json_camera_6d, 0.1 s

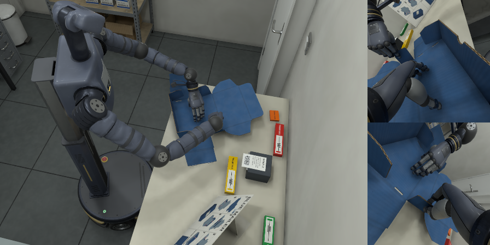R 177 23 1673, 37 48 80, -23 -79 57, 0, tips 16 39 124, 17 50 125, 6 44 64, -10 41 57, -21 41 52. L 53 -57 1798, 0 60 80, -29 -77 57, 96, tips 16 9 123, 21 -100 125, 6 -109 124, -12 -100 122, -27 -98 106. Base. Camera 1437, 1 -59 -81
{"right": {"position": [0.177, 0.023, 1.673], "rotation": [-0.902, 0.394, 0.178, -0.231, -0.786, 0.573], "gripper": 0.000, "thumb": [0.016, 0.039, 0.124], "index": [0.017, 0.050, 0.125], "middle": [0.006, 0.044, 0.064], "ring": [-0.010, 0.041, 0.057], "little": [-0.021, 0.041, 0.052]}, "left": {"position": [0.053, -0.057, 1.798], "rotation": [-0.957, 0.235, -0.172, -0.292, -0.768, 0.570], "gripper": 0.096, "thumb": [0.016, 0.009, 0.123], "index": [0.021, -0.100, 0.125], "middle": [0.006, -0.109, 0.124], "ring": [-0.012, -0.100, 0.122], "little": [-0.027, -0.098, 0.106]}, "base": [0.000, 0.000, 0.000]}

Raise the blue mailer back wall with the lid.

{"right": {"position": [0.165, 0.022, 1.670], "rotation": [-0.849, 0.452, 0.275, -0.233, -0.786, 0.572], "gripper": 0.000, "thumb": [0.021, 0.078, 0.101], "index": [0.026, 0.011, 0.099], "middle": [0.006, 0.044, 0.064], "ring": [-0.011, 0.042, 0.057], "little": [-0.021, 0.041, 0.051]}, "left": {"position": [0.051, -0.051, 1.813], "rotation": [-0.957, 0.229, -0.179, -0.290, -0.779, 0.555], "gripper": 0.081, "thumb": [0.014, -0.005, 0.126], "index": [0.021, -0.099, 0.126], "middle": [0.004, -0.091, 0.127], "ring": [-0.012, -0.100, 0.122], "little": [-0.028, -0.099, 0.105]}, "base": [0.000, 0.000, 0.001]}
